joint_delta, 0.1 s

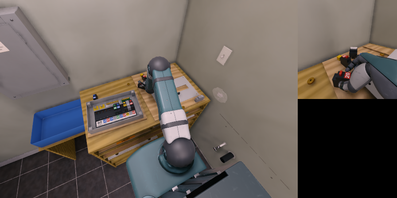R joints 13 64 96 -35 58, 719 -114 66, 57 39 -72, 57 -82 0, 21, tips 14 22 124, 15 72 126, 6 44 74. Torso joints 748. Base. Head -24 54. Camera 7 143 870, 54 -24 -81, -41 -91 0

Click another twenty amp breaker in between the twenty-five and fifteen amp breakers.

R499467517514450513t501489500i500511500m500500500 B500500500 E500500
